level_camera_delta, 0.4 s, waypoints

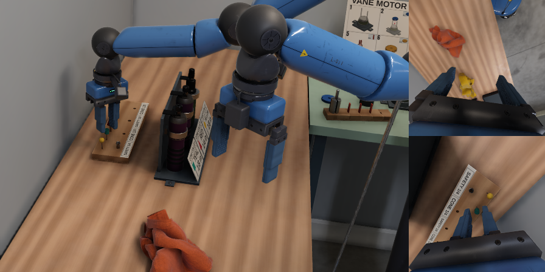R -182 816 1447, 0 100 0, -78 0 -63, 26. L 110 552 893, 0 100 0, 75 0 -66, 94. Base. Camera 881, 4 50 87, 100 -8 0

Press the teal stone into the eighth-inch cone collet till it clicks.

R499512500500500500500 L500500500 B500500500
